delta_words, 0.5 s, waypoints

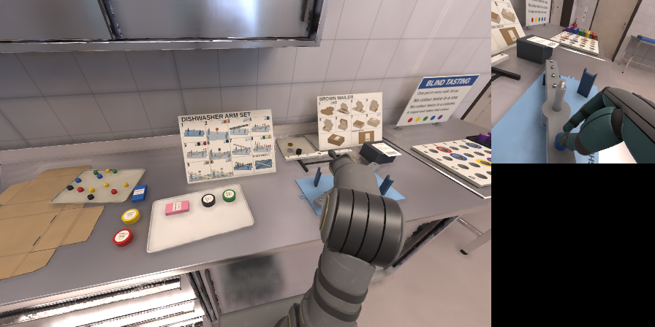R 392 481 516, 0 87 50, 100 -1 1, 0, tips 13 31 104, 14 46 106, 5 36 62. Base. Camera 565, 0 61 80, 100 0 0

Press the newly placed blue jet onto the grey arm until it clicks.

R left 1 down 17 near 1 open 1t500501500i500500500m500500500 B500500500
